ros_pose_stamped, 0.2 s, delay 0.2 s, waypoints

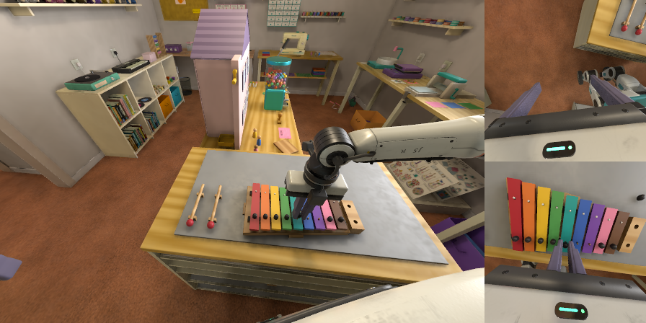R 341 -246 84, 0 0 -100, -34 -94 0, 14. L 293 372 259, 0 0 -100, 0 -100 0, 128. Base. Head -14 44. Camera 150 -20 537, 70 -17 -69, -24 -97 0
right_pose: {position: {x: 0.3411, y: -0.2455, z: 0.0843}, orientation: {x: 0.985, y: -0.173, z: -0.001, w: 0.000}}
right_gripper: {position: 0.0138}
left_pose: {position: {x: 0.2931, y: 0.3724, z: 0.2591}, orientation: {x: -1.000, y: 0.000, z: 0.000, w: 0.000}}
left_gripper: {position: 0.1280}
base: {forward: 0.0000, left: 0.0000, turn_left: 0.000}
head: {pan: -0.244, tilt: 0.768}

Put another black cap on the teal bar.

right_pose: {position: {x: 0.3411, y: -0.2457, z: 0.0823}, orientation: {x: 0.985, y: -0.174, z: 0.000, w: -0.001}}
right_gripper: {position: 0.0000}
left_pose: {position: {x: 0.2931, y: 0.3724, z: 0.2590}, orientation: {x: -1.000, y: 0.000, z: 0.000, w: 0.000}}
head: {pan: -0.241, tilt: 0.769}
